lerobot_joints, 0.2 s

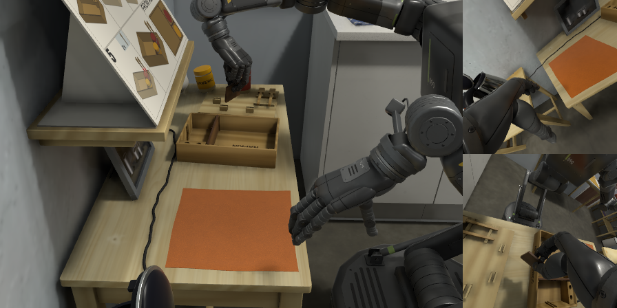R joints 112 21 -110 48 -48 103 53, 578 -188 125, 12 -5 -99, -88 45 -13, 0, tips 15 38 124, 24 54 125, 5 52 126, -10 43 56, -22 41 51. L joints 12 63 32 124 69 -97 18, 403 432 158, 0 0 -100, -100 0 0, 96, tips 15 12 123, 21 -106 124, 4 -106 125, -13 -107 122, -28 -104 102. Torso joints 174. Base. Camera 542 985 641, 3 -85 -53, -100 -4 0
{"right_j1.pos": 111.7, "right_j2.pos": 20.6, "right_j3.pos": -110.1, "right_j4.pos": 47.8, "right_j5.pos": -47.7, "right_j6.pos": 103.4, "right_j7.pos": 53.1, "right_grip.pos": 0, "right_thumb_x.pos": 15.4, "right_thumb_y.pos": 37.5, "right_thumb_z.pos": 124.3, "right_index_x.pos": 23.7, "right_index_y.pos": 53.9, "right_index_z.pos": 125.0, "right_middle_x.pos": 5.4, "right_middle_y.pos": 51.7, "right_middle_z.pos": 125.7, "right_ring_x.pos": -10.3, "right_ring_y.pos": 43.0, "right_ring_z.pos": 56.0, "right_little_x.pos": -22.0, "right_little_y.pos": 41.4, "right_little_z.pos": 51.1, "left_j1.pos": 11.6, "left_j2.pos": 63.0, "left_j3.pos": 32.2, "left_j4.pos": 124.3, "left_j5.pos": 68.5, "left_j6.pos": -97.0, "left_j7.pos": 17.8, "left_grip.pos": 100, "left_thumb_x.pos": 15.0, "left_thumb_y.pos": 12.0, "left_thumb_z.pos": 123.1, "left_index_x.pos": 21.1, "left_index_y.pos": -105.7, "left_index_z.pos": 124.2, "left_middle_x.pos": 4.0, "left_middle_y.pos": -106.2, "left_middle_z.pos": 125.3, "left_ring_x.pos": -12.6, "left_ring_y.pos": -106.9, "left_ring_z.pos": 121.5, "left_little_x.pos": -28.1, "left_little_y.pos": -104.4, "left_little_z.pos": 102.2, "t1.pos": 173.7, "forward.pos": 0.0, "left.pos": 0.0, "turn_left.pos": 0.0}

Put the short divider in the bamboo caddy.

{"right_j1.pos": 111.2, "right_j2.pos": 21.0, "right_j3.pos": -109.3, "right_j4.pos": 48.2, "right_j5.pos": -44.9, "right_j6.pos": 99.3, "right_j7.pos": 63.3, "right_grip.pos": 0, "right_thumb_x.pos": 15.5, "right_thumb_y.pos": 50.5, "right_thumb_z.pos": 119.4, "right_index_x.pos": 22.4, "right_index_y.pos": 48.8, "right_index_z.pos": 122.9, "right_middle_x.pos": 5.1, "right_middle_y.pos": 43.6, "right_middle_z.pos": 121.6, "right_ring_x.pos": -10.7, "right_ring_y.pos": 42.5, "right_ring_z.pos": 55.6, "right_little_x.pos": -21.5, "right_little_y.pos": 41.4, "right_little_z.pos": 51.0, "left_j1.pos": 11.6, "left_j2.pos": 63.0, "left_j3.pos": 32.3, "left_j4.pos": 124.3, "left_j5.pos": 68.5, "left_j6.pos": -97.0, "left_j7.pos": 17.8, "left_grip.pos": 100, "left_thumb_x.pos": 15.0, "left_thumb_y.pos": 12.0, "left_thumb_z.pos": 123.1, "left_index_x.pos": 21.1, "left_index_y.pos": -105.6, "left_index_z.pos": 124.2, "left_middle_x.pos": 4.0, "left_middle_y.pos": -106.2, "left_middle_z.pos": 125.3, "left_ring_x.pos": -12.6, "left_ring_y.pos": -106.9, "left_ring_z.pos": 121.5, "left_little_x.pos": -28.2, "left_little_y.pos": -104.4, "left_little_z.pos": 102.2, "t1.pos": 173.7, "forward.pos": 0.0, "left.pos": 0.0, "turn_left.pos": 0.0}
